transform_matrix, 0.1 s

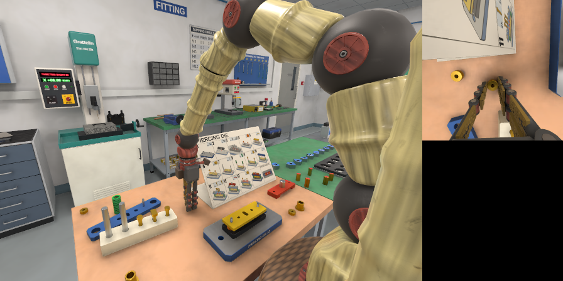R 575 88 25, 0 0 -100, -100 -6 0, 26. Base. Camera -44 337 496, 83 -47 -29, -49 -87 1
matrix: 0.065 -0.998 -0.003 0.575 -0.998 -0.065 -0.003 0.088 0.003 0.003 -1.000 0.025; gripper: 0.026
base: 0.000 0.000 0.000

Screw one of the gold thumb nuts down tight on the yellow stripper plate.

matrix: 0.073 -0.997 -0.004 0.573 -0.997 -0.073 -0.004 0.087 0.004 0.004 -1.000 0.034; gripper: 0.000
